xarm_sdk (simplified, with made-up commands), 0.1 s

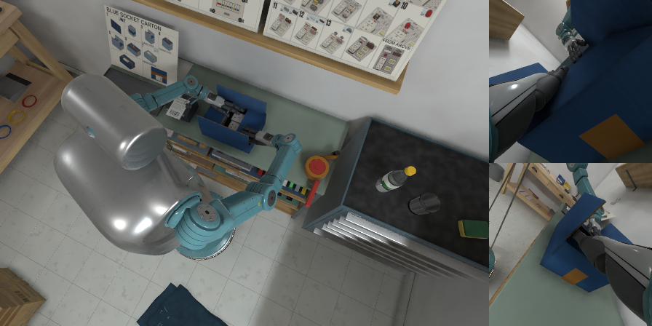R 465 -63 914, -3 22 -98, -14 97 22, 29, tips 56 104 74, 27 142 99, 4 154 102. L 473 176 899, 18 -39 -90, -38 82 -43, 28, tips 56 -104 74, 27 -143 97, 4 -151 104. Base. Camera 63 -387 2072, 23 25 -94, 71 -70 -1
right.set_servo_cartesian([464.8, -63.1, 913.6, 167.3, 0.1, -171.9])
right.set_gripper_position(260)
right.move_thumb(55.6, 103.8, 74.4)
right.move_index(26.7, 142.4, 98.6)
right.move_middle(3.9, 153.9, 101.9)
left.set_servo_cartesian([472.8, 175.7, 899.3, -154.6, 0.0, -155.2])
left.set_gripper_position(248)
left.move_thumb(55.6, -104.2, 73.8)
left.move_index(26.9, -143.1, 96.8)
left.move_middle(3.9, -151.3, 103.9)
base.move(0.0, 0.0, 0.0)

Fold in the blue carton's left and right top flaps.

right.set_servo_cartesian([465.1, -64.3, 911.4, 167.9, 0.0, -171.9])
right.set_gripper_position(237)
right.move_thumb(55.8, 104.3, 74.7)
right.move_index(26.1, 141.9, 98.0)
right.move_middle(3.3, 151.2, 105.1)
left.set_servo_cartesian([484.6, 160.3, 886.4, -154.1, 0.0, -156.2])
left.set_gripper_position(255)
left.move_thumb(55.2, -104.0, 74.3)
left.move_index(27.0, -143.2, 96.7)
left.move_middle(4.5, -153.0, 102.6)
